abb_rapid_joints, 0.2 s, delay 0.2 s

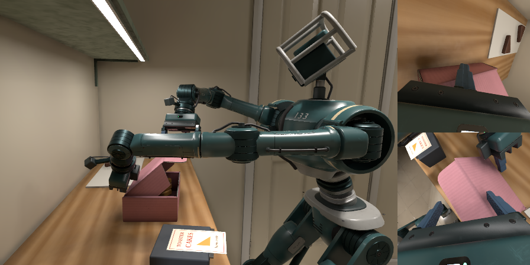R joints 109 27 -95 91 -71 63 2, 507 9 1038, 19 47 -86, 89 -45 -5, 102. L joints 89 1 -94 15 -51 74 1, 676 30 923, 10 -61 -79, -17 -79 59, 0. Torso joints 332. Base. Camera 551 817 1224, -13 -98 -16, -99 13 2
T_ROB_R: MoveAbsJ [108.7,26.6,-95.2,91.3,-71.0,62.7,1.7], vmax, fine, tool0;
T_ROB_R: g_MoveTo 102.4;
T_ROB_L: MoveAbsJ [88.6,0.6,-93.7,15.1,-51.0,73.8,0.6], vmax, fine, tool0;
T_ROB_L: g_MoveTo 0.0;
Set_torso [331.5];
Set_base [0.0,0.0,0.0];

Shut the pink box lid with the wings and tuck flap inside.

T_ROB_R: MoveAbsJ [105.9,22.4,-92.1,77.5,-60.2,73.0,-5.0], vmax, fine, tool0;
T_ROB_R: g_MoveTo 74.0;
T_ROB_L: MoveAbsJ [88.5,3.8,-94.3,21.8,-51.7,71.4,3.4], vmax, fine, tool0;
T_ROB_L: g_MoveTo 0.4;
Set_base [-0.1,0.1,0.0];
